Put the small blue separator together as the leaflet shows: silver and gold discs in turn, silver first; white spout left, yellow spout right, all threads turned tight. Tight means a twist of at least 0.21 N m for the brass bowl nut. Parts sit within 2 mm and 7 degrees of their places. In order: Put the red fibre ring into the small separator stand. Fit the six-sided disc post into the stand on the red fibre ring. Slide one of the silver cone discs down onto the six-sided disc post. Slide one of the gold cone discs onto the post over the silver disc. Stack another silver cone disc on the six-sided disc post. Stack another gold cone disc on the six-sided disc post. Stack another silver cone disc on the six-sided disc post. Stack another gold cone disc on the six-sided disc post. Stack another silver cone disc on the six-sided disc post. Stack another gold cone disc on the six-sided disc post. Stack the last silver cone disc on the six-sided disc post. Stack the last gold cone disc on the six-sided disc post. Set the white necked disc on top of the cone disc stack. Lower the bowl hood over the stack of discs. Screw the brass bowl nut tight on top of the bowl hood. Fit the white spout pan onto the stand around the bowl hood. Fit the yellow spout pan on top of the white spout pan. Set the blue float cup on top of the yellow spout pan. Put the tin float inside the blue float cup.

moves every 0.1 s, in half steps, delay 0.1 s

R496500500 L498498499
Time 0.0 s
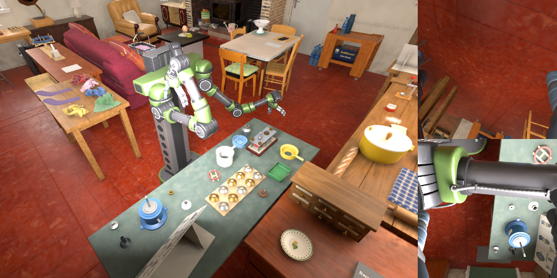C542 R446660511500600500581500442126t500425646i512574647m488574647e488680475 L642789658547588509427533560126t500575645i512426647m488426647e547761635

R496498500 L498496499
R496494498e502496501 L498490499e503492499
R498486499e502490501 L497482501e501484498
R498476499e502480501 L497474501e500476500
R496468500e502472501 L497466501e500468500
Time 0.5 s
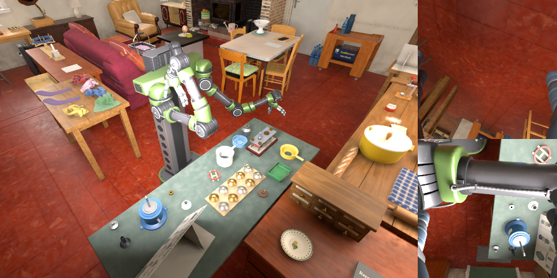C542 R446658511500600500581500442126t500425646i512574647m488574647e488679475 L642788658547588509427533560126t500575645i512426647m488426647e547760635

R496462500e500464500 L498460499e501460498
R496454500e500458500 L498450499e501452498
R496446500e500450500 L498444499e503446499
R496438500e500442500 L497436501e503444499
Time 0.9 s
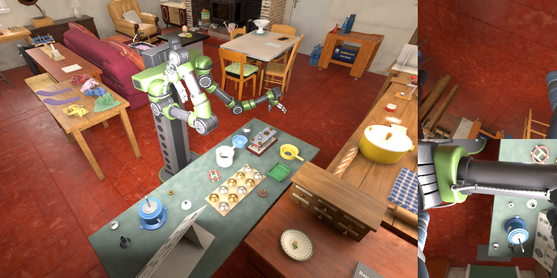C542 R446651511500600500581500442126t500425646i512574647m488574647e488673475 L642781658547588509427533560126t500575645i512426647m488426647e547754635

R497436501e499442502 L497434501e504444500
R498442499e502446501 L497440501e503446499
R498446499e502450501 L498442499e503446499
R496448498e500452500 L498446499e501446498
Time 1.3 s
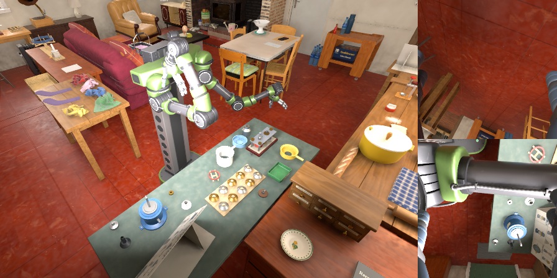C542 R446642511500600500581500442126t500425646i512574647m488574647e488663475 L642772658547588509427533560126t500575645i512426647m488426647e548745635

R496448500e500450500 L498444499e501446498
R496446500e500450500 L498446499e501446498
R496448500e502452501 L497446501e501446498
R496446500e502450501 L497446501e501446498
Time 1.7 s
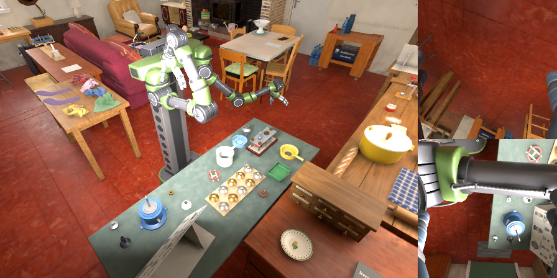C542 R446633511500600500581500442126t500425646i512574647m488574647e488654475 L642763658547588509427533560126t500575645i512426647m488426647e548736635

R496450498e500452500 L496446500e500446500
R496446498e500450500 L496444498e501446498
R496448498e500452500 L496444498e501446498
R496448500e502452501 L498446499e501446498
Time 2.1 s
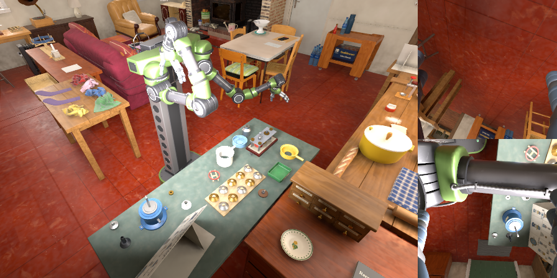C542 R446624511500600500581500442126t500425646i512574647m488574647e488645475 L642754658547588509427533560126t500575645i512426647m488426647e547727635

R496446500e502450501 L497444501e503444499
R497446501e502450501 L497444501e503444499
R497446501e502450501 L497444501e501444498
R496444500e502448501 L498442499e503444499
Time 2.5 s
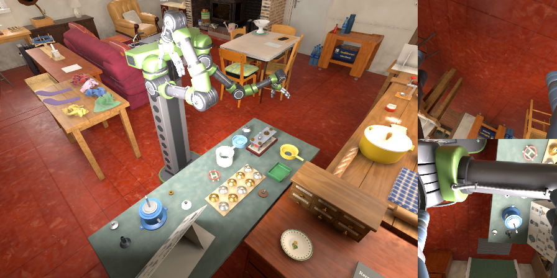C542 R446614511500600500581500442126t500425646i512574647m488574647e488636475 L642744658547588509427533560126t500575645i512426647m488426647e547718635

R496446500e500448500 L498444499e503444499
R496446500e500450500 L498444499e501446498
R496448498e500452500 L496446498e501446498
R496448498e500452500 L496446500e501446498
